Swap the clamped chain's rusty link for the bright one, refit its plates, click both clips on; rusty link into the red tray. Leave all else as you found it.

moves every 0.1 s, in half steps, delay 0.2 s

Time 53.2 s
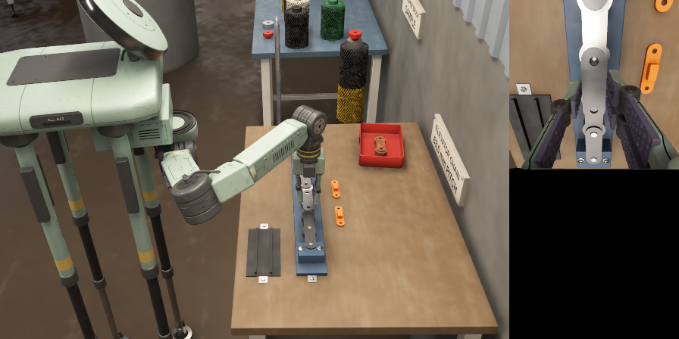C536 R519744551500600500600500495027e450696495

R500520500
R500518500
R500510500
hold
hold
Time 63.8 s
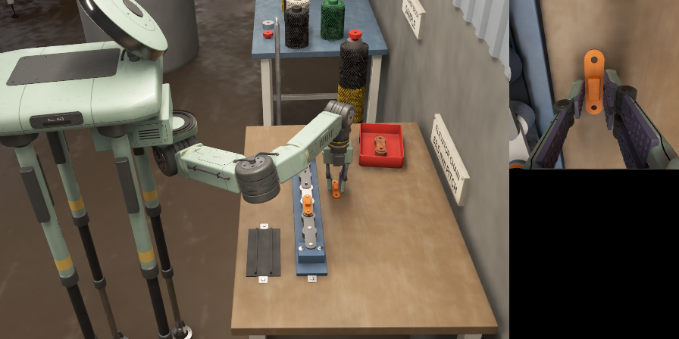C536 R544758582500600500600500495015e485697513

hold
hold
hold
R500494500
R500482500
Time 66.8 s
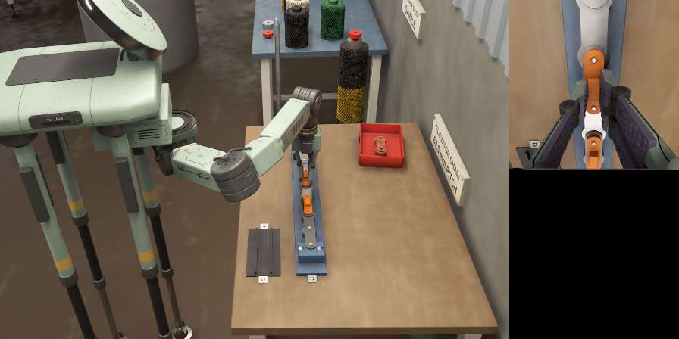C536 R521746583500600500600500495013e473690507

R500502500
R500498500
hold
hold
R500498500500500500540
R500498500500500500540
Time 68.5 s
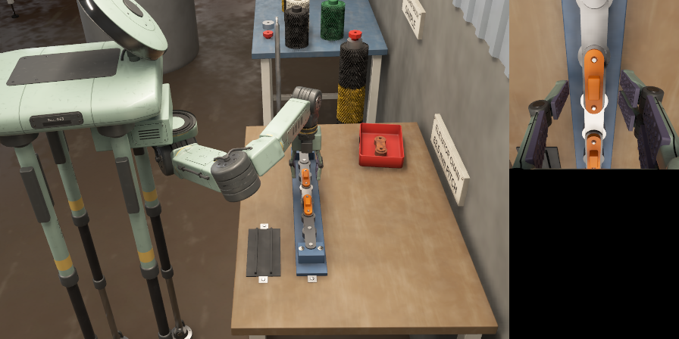C536 R521746583500600500600500495059e472690507

R501430504
R501416518
R501412541e527468535
R502432561e549484545
R503460567e551488547
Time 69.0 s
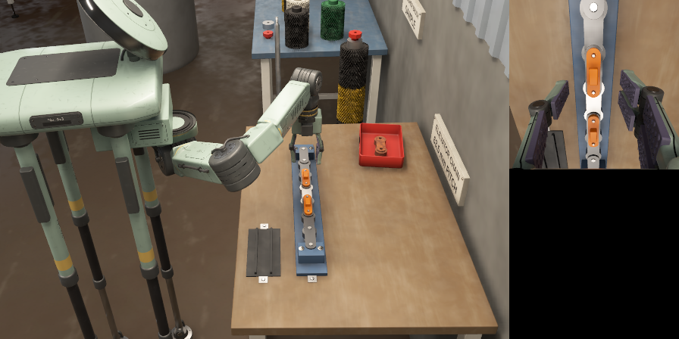C536 R521728587500600500600500495059e474683511

R504484561
R503496545
R502500527
hold
R500500502
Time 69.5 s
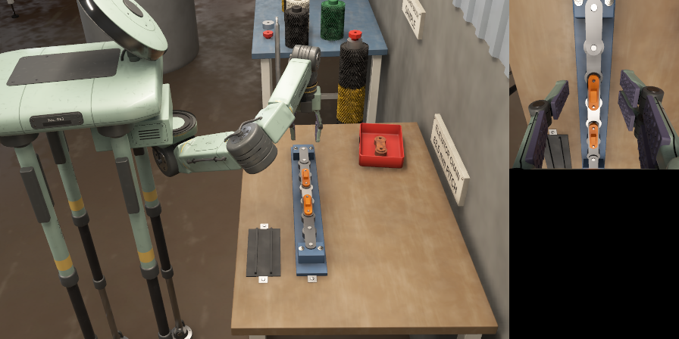C536 R522723600500600500600500495059e483680521

hold
hold
hold
hold
hold
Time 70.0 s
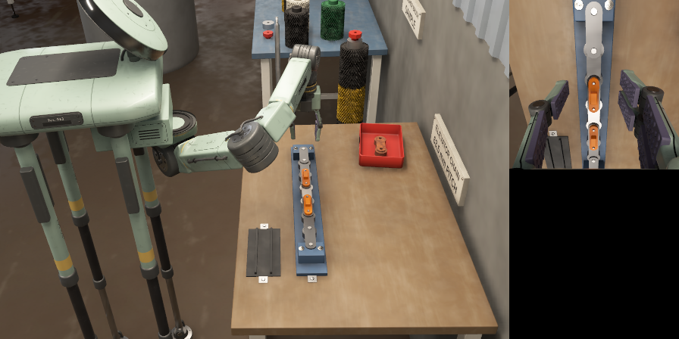C536 R522723600500600500600500495059e483680521

hold
hold
hold
hold
hold
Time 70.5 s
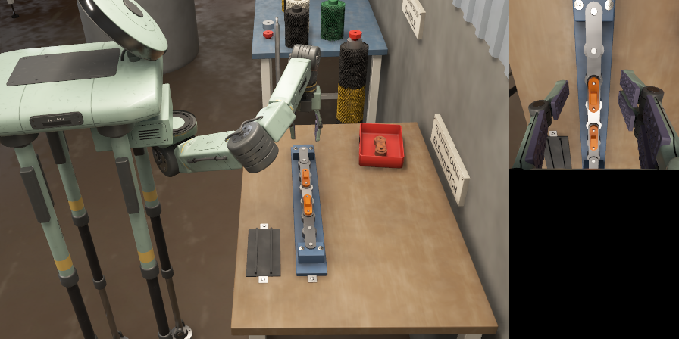C536 R522723600500600500600500495059e483680521

done
